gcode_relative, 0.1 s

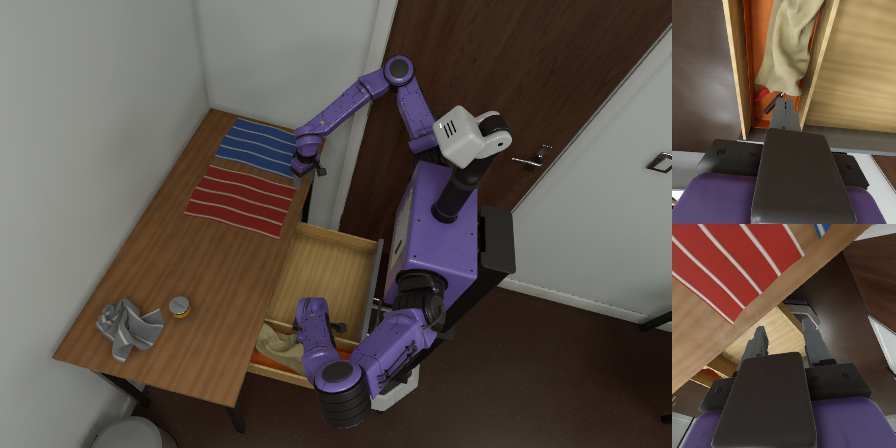R 458 -254 281, 0 0 -100, -50 -87 0, 51. L 308 252 172, 0 0 -100, -8 -100 0, 0. Base. Camera 302 655 1365, 0 -58 -82, -97 -20 14

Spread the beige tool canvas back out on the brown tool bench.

T2 G91 G1 X-0.5 Y0.7 Z-0.2 A0.0 B0.0 C0.0 S0.0
